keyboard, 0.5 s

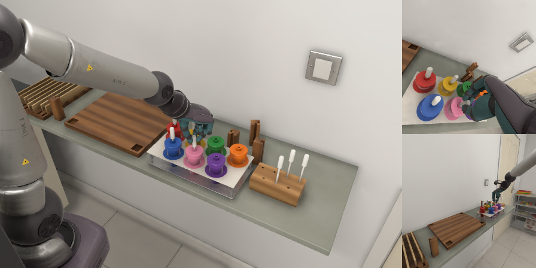R -22 620 750, -2 100 1, 80 1 60, 6, tips 15 34 125, 24 55 125, 7 55 125, -10 40 63, -22 39 57. Base. Camera 762, 0 63 78, 100 1 0

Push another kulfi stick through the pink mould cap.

> a1 r5 s1 k1 l2 x6
